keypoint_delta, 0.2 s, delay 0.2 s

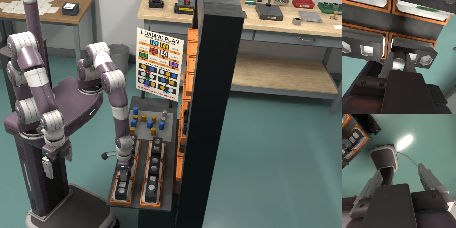R -349 1039 999, 0 100 1, -47 1 -88, 94. L -128 1328 1238, 0 100 0, -5 0 -100, 29. Base. Camera 1399, 4 60 80, 100 -7 0

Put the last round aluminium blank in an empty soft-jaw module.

R500500500500500500500500500 L500502500500501487501501515 B500500500
